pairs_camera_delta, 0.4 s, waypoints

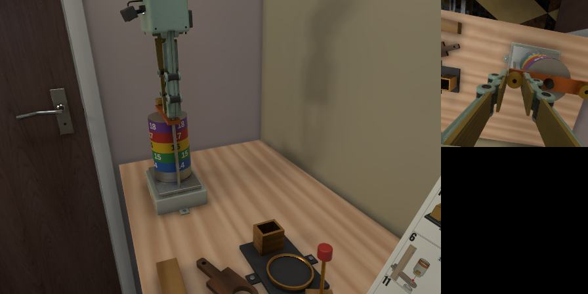R -116 -100 742, 3 92 39, -39 -35 85, 28. Camera 1273, -3 -92 -39

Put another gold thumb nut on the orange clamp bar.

position x=+0 y=+1 z=+1 rotation rx=+0.1 ry=+0.0 rz=+0.1 grip=-4
